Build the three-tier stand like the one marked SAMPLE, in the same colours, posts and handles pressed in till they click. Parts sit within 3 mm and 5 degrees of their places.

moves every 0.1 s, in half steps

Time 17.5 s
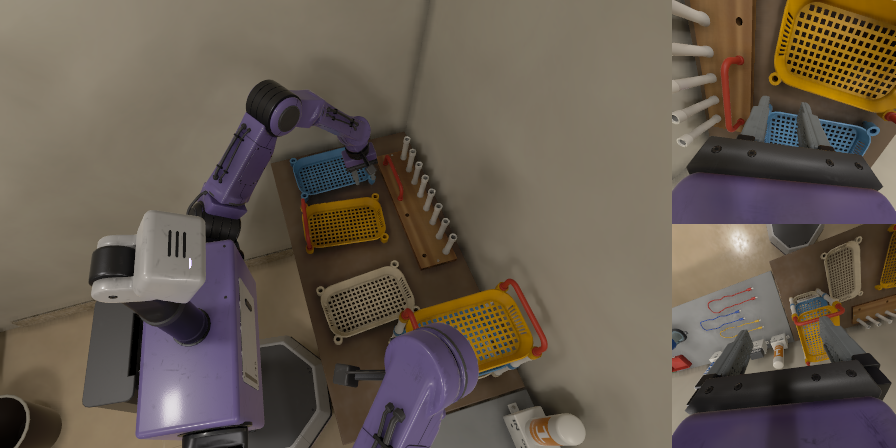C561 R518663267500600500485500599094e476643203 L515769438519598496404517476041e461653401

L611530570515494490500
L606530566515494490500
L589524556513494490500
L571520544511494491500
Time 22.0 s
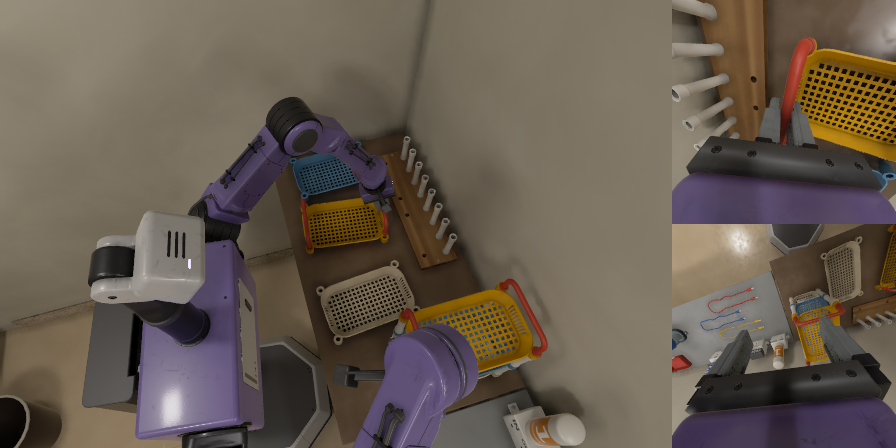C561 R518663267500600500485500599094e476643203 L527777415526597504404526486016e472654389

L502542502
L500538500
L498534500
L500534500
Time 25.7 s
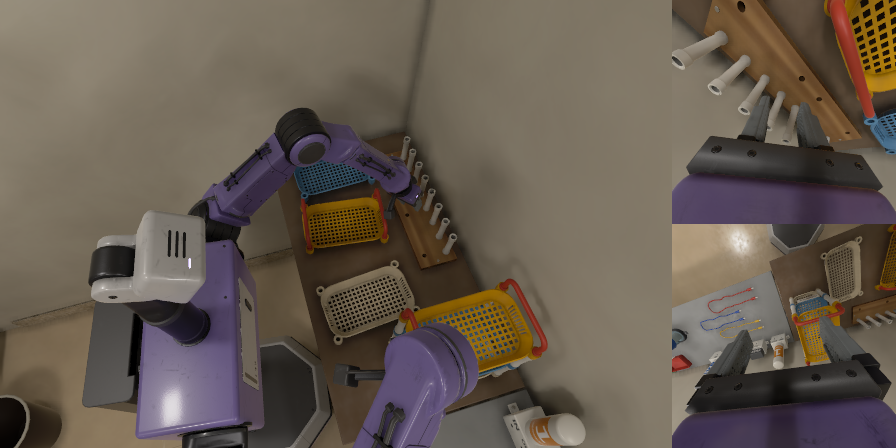C561 R518663267500600500485500599094e476642203 L549768412537592514427519566040e477655383

L568492494528560497500
L566492493528558497500
L564492493526556495500
L554494494522546496500
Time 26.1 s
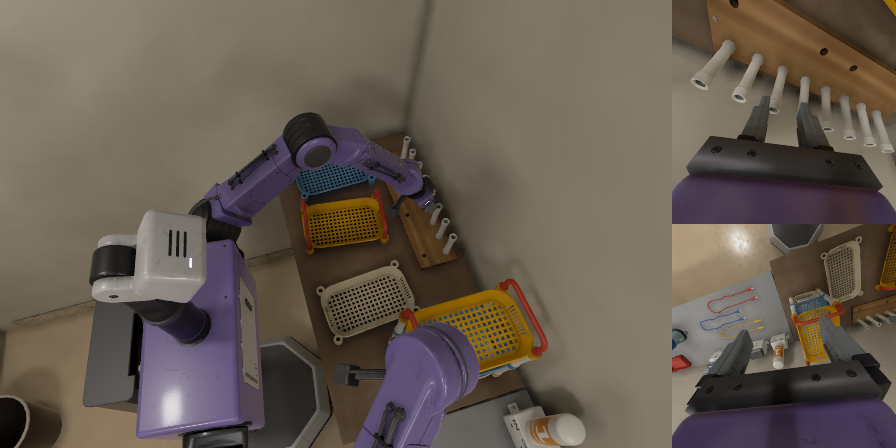C561 R518663267500600500485500599094e476643203 L561767411544589515456507590040e479660384

L542494495516536498500
L524496497510522499500
hold
hold
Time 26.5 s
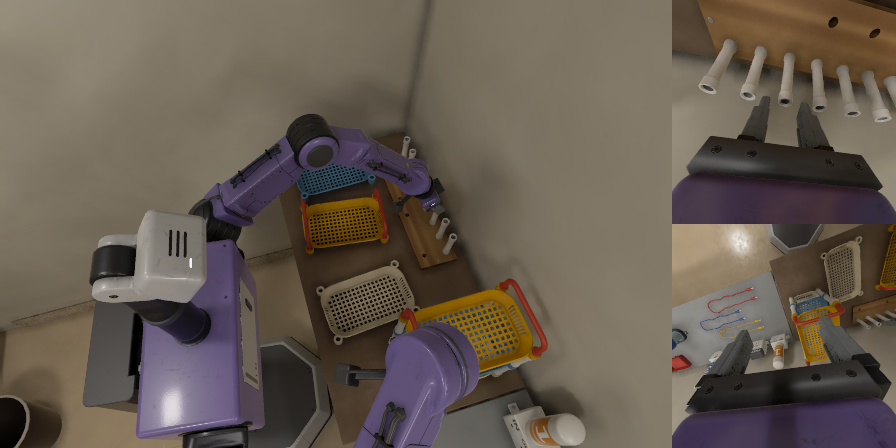C561 R518664268500600500485500599094e476643203 L567766410547587514472500596040e480662386

hold
L506522501
L515544504
L523572507
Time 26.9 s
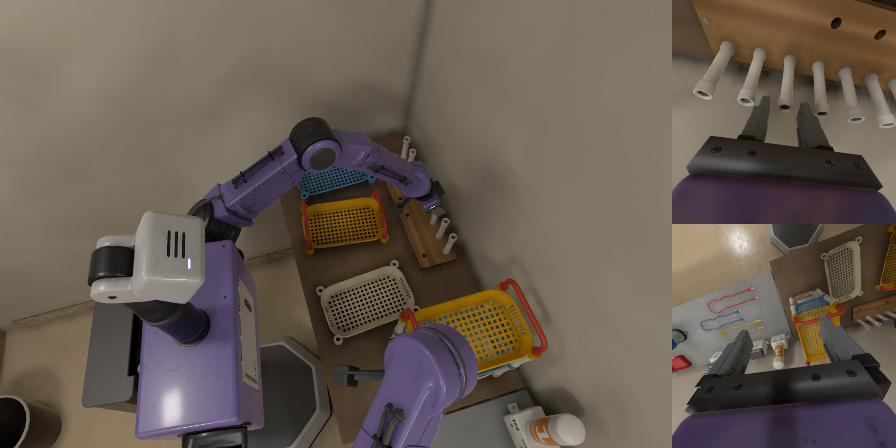C561 R517663267500600500485500599094e476643203 L568770410547587514472500596040e482665386

L527584511500500498500
L523586509
L515578506
L508562501
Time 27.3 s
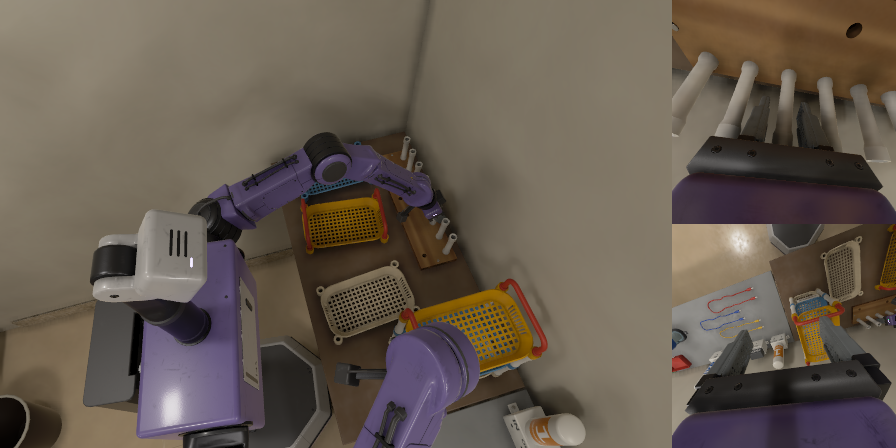C561 R518664268500600500485500599094e476643203 L572785412548587514472500596040e487679388

L502546500
L500526498
L500512500502500500460
L500502500
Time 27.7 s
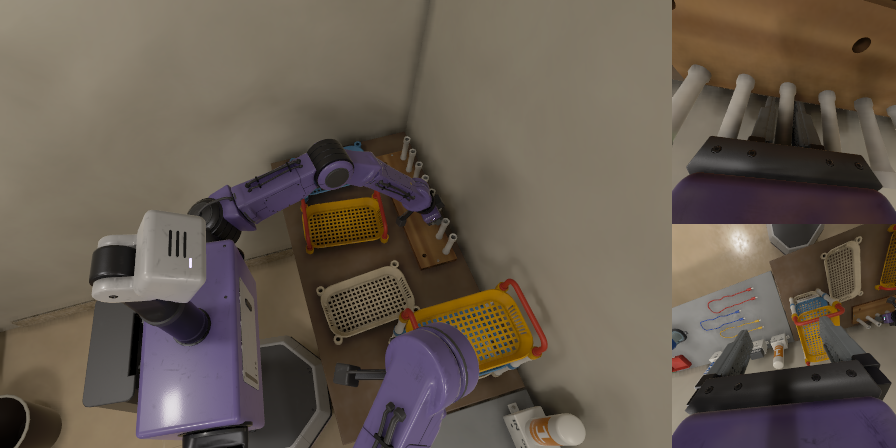C561 R518663267500600500485500599094e476643203 L573790412548587514472500596021e488684388

hold
hold
L500494500
L500472500
L496444496500502500500
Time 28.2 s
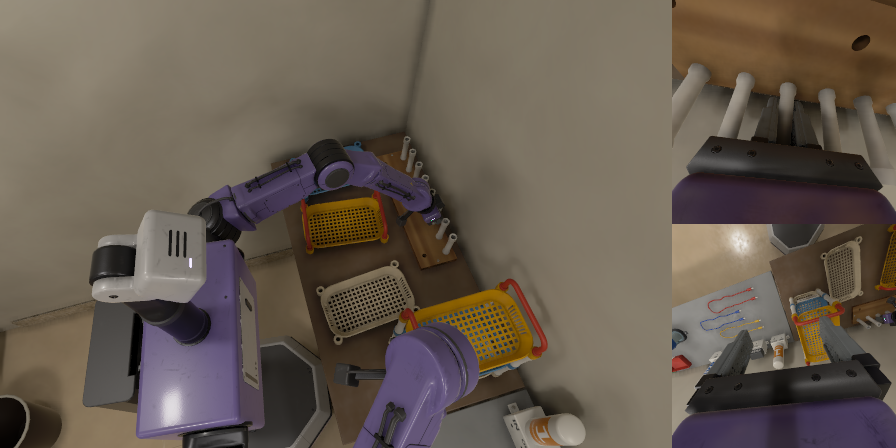C561 R518664268500600500485500599094e476643203 L573788412548587514472500596021e488683387

L474424483500510500500
L450420465500522500500
L430440437500536500500
L427466410498548500500
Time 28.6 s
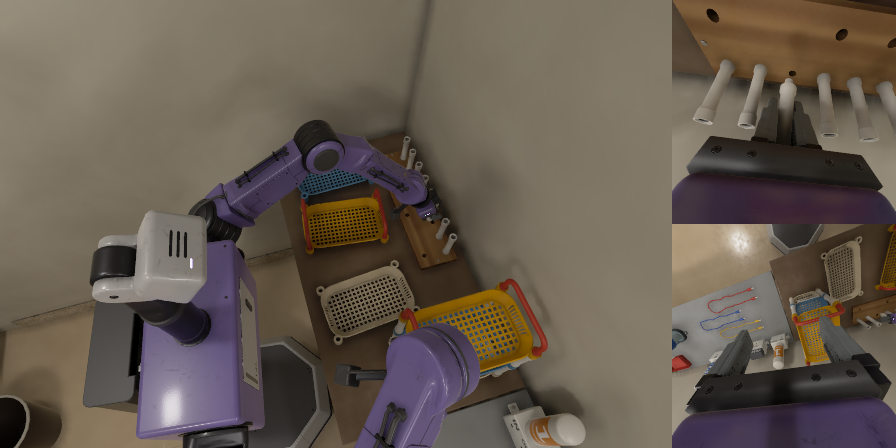C561 R518664267500600500485500599094e476642203 L566776407550586509483499598021e481668389

L439486386498556502500
L457496372498562502500
L472498364500564500500
L480500359500564500500
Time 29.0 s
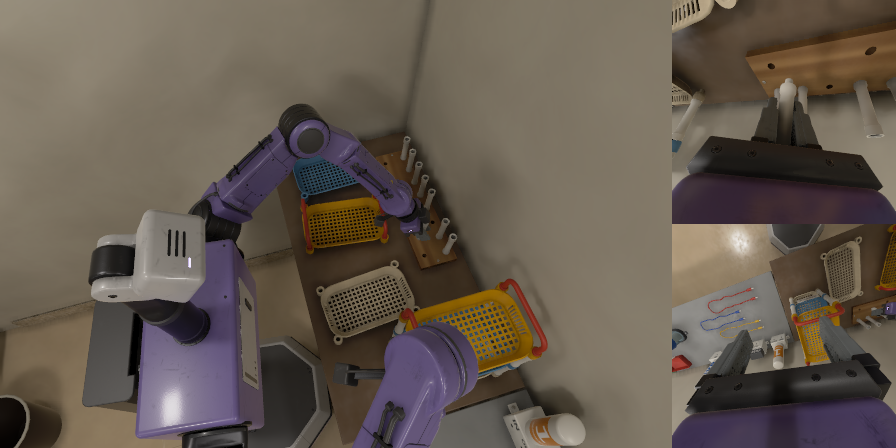C561 R518663268500600500485500599094e476643203 L557774386549587491518499598021e475662394

L480500359500564500500
L480500359498562500500
L480500363498562500500e506534519
L480500363498562500500e512538515
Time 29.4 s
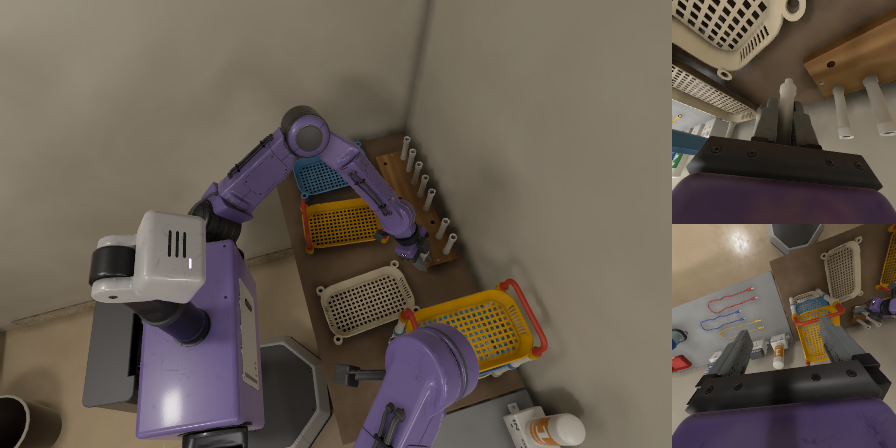C561 R518663267500600500485500599094e476643203 L554774361543587474553499585021e476665395

L481500367500562500500e519544508
L481500371500558500500e524544499
L484500391500550500500e523540493
L486500415498540500500e521534492
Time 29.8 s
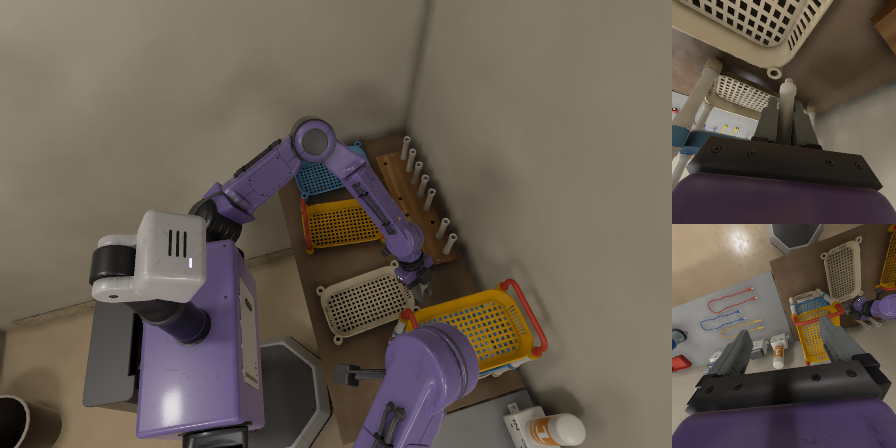C561 R518663268500600500485500599094e476643203 L551774341532587462577499563021e480672395

L490500449498524500500
hold
hold
hold
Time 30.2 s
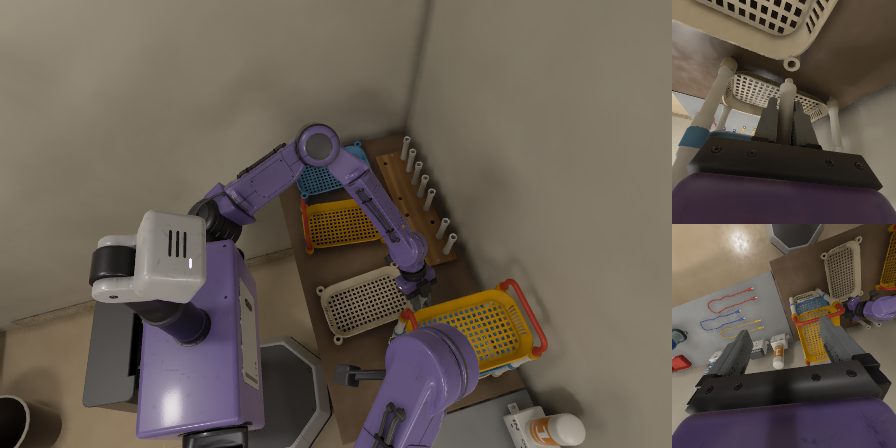C561 R518664267500600500485500599094e476642203 L549774332526587457586500552021e481674395

hold
L500520502
L502538504500500502500
L502548504
